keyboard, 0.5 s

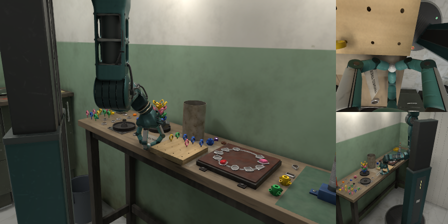R -69 406 918, 0 100 0, -94 0 -35, 15, tips 0 -16 136, 15 8 136, -13 7 136. Base. Camera 1254, 1 27 96, 100 -3 0

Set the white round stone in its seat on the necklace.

> d36 r52 s7 e1 x15
